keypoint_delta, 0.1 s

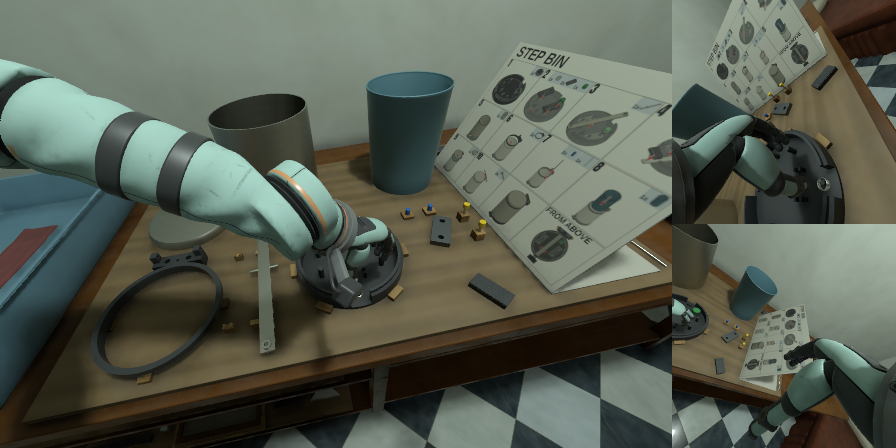R 265 37 98, 0 100 0, 25 0 97, 81, tips 13 -10 103, 18 89 104, 3 90 105. L 22 323 255, -2 100 8, -76 4 -65, 48, tips 12 -9 104, 18 -70 106, 4 -69 105. Base. Camera 1203, -6 67 74, 100 9 0

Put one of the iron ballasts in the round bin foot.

R500500500 L515500512491499511511498498t500500500i500499500m500500500
